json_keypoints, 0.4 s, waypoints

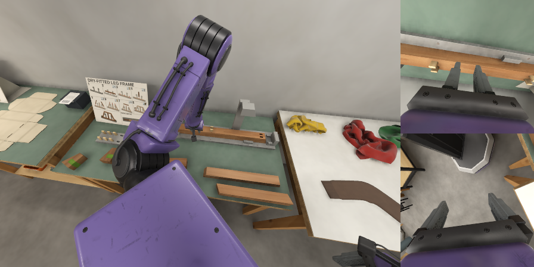R 323 -264 244, -38 5 -93, 88 34 -34, 94. L 378 462 112, 26 25 -93, -67 74 1, 33. Base. Head 52 54. Camera 95 58 750, 36 46 -81, 79 -62 0
{"right": {"points": [368.3, -269.2, 355.3, 273.3, -283.2, 263.6, 373.2, -244.4, 224.9]}, "left": {"points": [346.7, 432.2, 224.5, 359.8, 481.1, 112.6, 395.4, 442.2, 112.2]}, "base": [0.0, 0.0, 0.000], "head": [0.908, 0.942]}

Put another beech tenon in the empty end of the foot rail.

{"right": {"points": [368.4, -269.0, 355.5, 273.3, -283.0, 263.7, 373.3, -244.2, 225.0]}, "left": {"points": [190.3, 515.8, 203.7, 207.0, 568.9, 94.2, 242.7, 530.1, 93.5]}, "base": [0.2, 0.0, 0.000]}
